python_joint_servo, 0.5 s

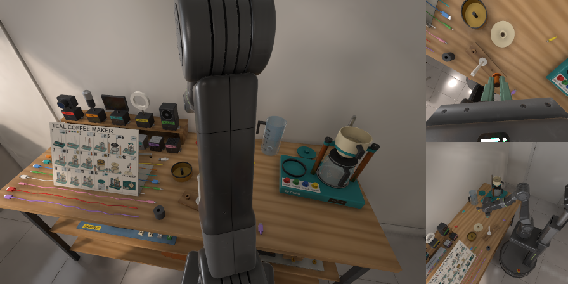R joints -21 23 99 1 57 -17, 456 87 264, 0 1 -100, 62 -79 -1, 11. Torso joints 529. Base. Camera -85 13 780, 76 12 -64, 15 -99 0
arm.servo_j([-0.369, 0.404, 1.735, 0.014, 0.997, -0.304])
arm.gripper.move(0.011)
torso.move(0.529)
base.move(0.000, 0.000, 0.000)

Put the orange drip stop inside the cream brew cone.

arm.servo_j([-0.065, 0.429, 1.624, 0.001, 1.088, -0.486])
arm.gripper.move(0.000)
